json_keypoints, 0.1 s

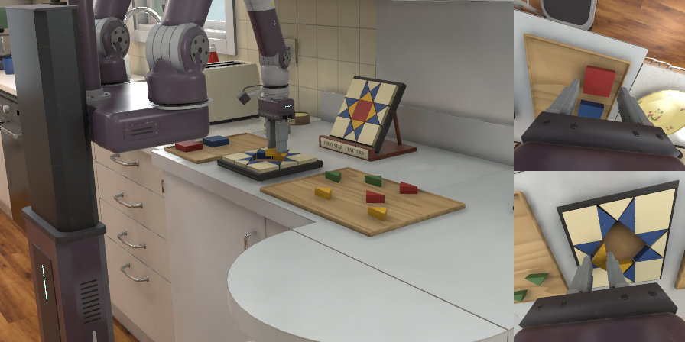R 410 -36 66, -1 0 -100, 2 100 0, 27. L 343 311 58, 1 0 -100, -5 100 0, 70. Base. Camera -617 -1460 499, 54 80 -27, 82 -57 -4
{"right": {"points": [410.7, -35.8, 186.5, 409.5, -59.9, 66.6, 410.2, -12.5, 66.4]}, "left": {"points": [342.3, 311.6, 178.2, 341.0, 356.1, 58.0, 345.0, 266.0, 58.5]}, "base": [0.0, 0.0, 0.000]}

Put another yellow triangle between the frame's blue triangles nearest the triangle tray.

{"right": {"points": [410.7, -35.9, 184.7, 409.5, -58.1, 64.7, 410.2, -14.5, 64.6]}, "base": [0.1, 0.0, 0.000]}
